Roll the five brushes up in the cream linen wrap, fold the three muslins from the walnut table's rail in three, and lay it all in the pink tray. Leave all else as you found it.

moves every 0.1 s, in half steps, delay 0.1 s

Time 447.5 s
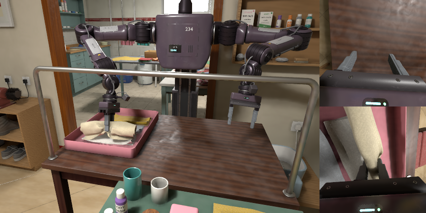C521 R440616471495594466468466411022e403514547 L580600449486596477404492526079e653517501

R492506469497500501500
R492506469e505498470
R492506469e508498469
R492506469e509502469
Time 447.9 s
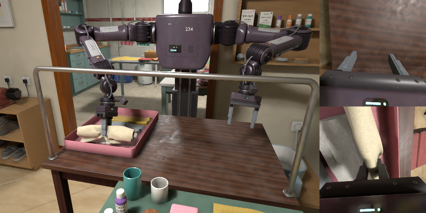C521 R438618464495593465468465412022e404514542 L580600449486596477404492526079e653517501

R494510472497500501500e509502471
R494514476
R494516481
R497516486
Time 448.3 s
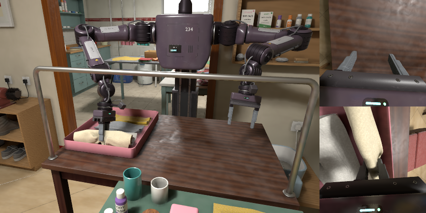C521 R436621458494593464468464412022e406515536 L580600449486596477404492526079e653517501

R497516492
R500512496
R501508498
R500504500
